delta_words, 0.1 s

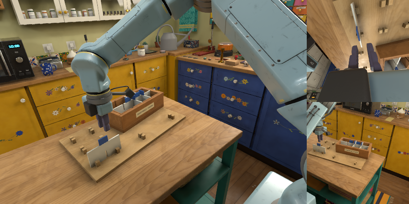R -160 289 435, -1 100 1, -72 -1 69, 20. Base. Camera 1279, -2 44 90, 100 5 0

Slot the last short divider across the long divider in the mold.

R down 6 tipaway 0 B500500500
